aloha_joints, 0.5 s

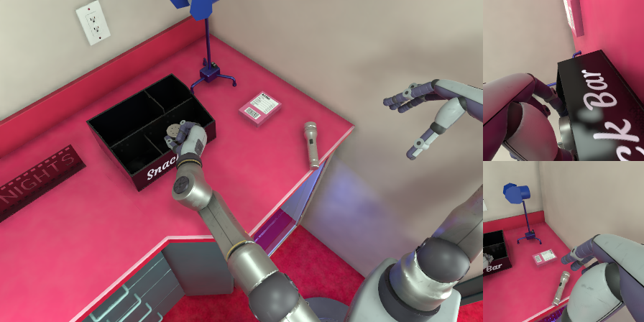R joints -74 -18 103 -56 109 123, 279 -242 377, 45 31 -84, 52 -85 -3, 106, tips 16 -12 136, 28 115 137, 6 116 138, -18 116 134. L joints -22 69 52 -81 -22 -16, 800 -162 101, 92 -22 -32, 18 97 -15, 19, tips 16 -20 137, 25 -79 138, 6 -32 79, -11 -28 70. Camera 364 262 851, 25 -49 -84, -87 -50 3
[-0.392, 1.196, 0.908, -1.406, -0.387, -0.276, 0.18, 0.016, -0.020, 0.137, 0.025, -0.079, 0.138, 0.006, -0.032, 0.079, -0.011, -0.028, 0.070, -1.285, -0.320, 1.796, -0.982, 1.906, 2.142, 1.00, 0.016, -0.012, 0.136, 0.028, 0.115, 0.137, 0.006, 0.116, 0.138, -0.018, 0.116, 0.134]

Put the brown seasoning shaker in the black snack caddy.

[-0.391, 1.196, 0.907, -1.407, -0.387, -0.275, 0.23, 0.016, -0.016, 0.137, 0.025, -0.083, 0.138, 0.005, -0.032, 0.079, -0.011, -0.028, 0.071, -1.285, -0.320, 1.796, -0.982, 1.906, 2.142, 1.00, 0.016, -0.012, 0.136, 0.028, 0.115, 0.137, 0.006, 0.116, 0.138, -0.018, 0.116, 0.134]
